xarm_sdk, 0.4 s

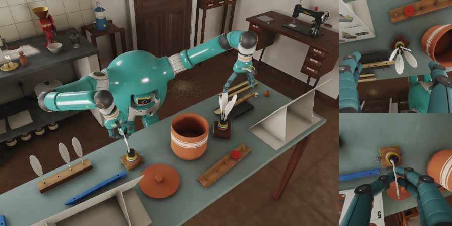R 482 -212 195, -7 24 -97, -14 96 24, 0, tips 0 -8 145, 12 6 147, -12 7 146. L 505 353 317, -1 0 -100, 0 -100 0, 126, tips 0 75 145, 12 -74 147, -12 -74 147. Base. Camera 1309 -354 1007, -70 31 -64, 40 92 0
right.set_servo_cartesian([482.3, -211.9, 194.5, 165.9, -1.9, -170.9])
right.set_gripper_position(0)
right.move_thumb(0.0, -7.7, 144.9)
right.move_index(11.5, 6.0, 146.5)
right.move_middle(-11.5, 7.4, 146.5)
left.set_servo_cartesian([505.2, 352.6, 317.3, -179.8, 0.4, 0.1])
left.set_gripper_position(850)
left.move_thumb(0.0, 75.1, 145.4)
left.move_index(11.5, -74.1, 146.5)
left.move_middle(-11.5, -74.1, 146.5)
base.move(0.0, 0.0, 0.0)

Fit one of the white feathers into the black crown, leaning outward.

right.set_servo_cartesian([477.3, -218.9, 182.6, 163.0, 0.5, -170.9])
right.move_thumb(0.0, 1.8, 140.4)
right.move_index(11.5, -1.5, 142.8)
right.move_middle(-11.5, -1.5, 142.6)
left.set_servo_cartesian([504.8, 352.1, 317.7, -179.8, 0.4, 0.1])
base.move(-0.1, -0.2, 0.0)
